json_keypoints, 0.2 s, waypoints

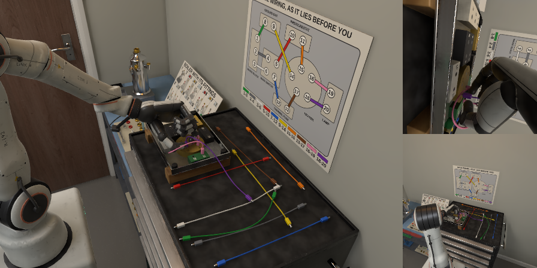R 543 93 87, 36 -78 -52, 91 42 0, 6, tips 25 48 155, 25 88 157, 9 62 104, -14 57 94, -30 55 85. Base. Camera 238 -651 740, 34 72 -60, 91 -42 0
{"arm": {"points": [500.5, 186.1, 148.7, 531.5, 87.2, 86.9, 555.2, 98.0, 86.8], "thumb": [25.0, 47.6, 154.8], "index": [24.8, 87.8, 156.9], "middle": [8.9, 62.1, 103.9], "ring": [-14.1, 56.5, 93.8], "little": [-30.5, 55.1, 85.0]}, "base": [0.0, 0.0, 0.000]}

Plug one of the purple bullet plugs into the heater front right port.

{"arm": {"points": [499.3, 185.7, 153.2, 532.8, 88.0, 91.3, 551.0, 96.3, 91.3], "thumb": [26.0, 58.6, 149.8], "index": [26.8, 76.8, 151.9], "middle": [8.9, 62.1, 100.9], "ring": [-14.1, 57.5, 90.8], "little": [-29.5, 56.1, 82.0]}, "base": [0.1, -0.1, 0.000]}
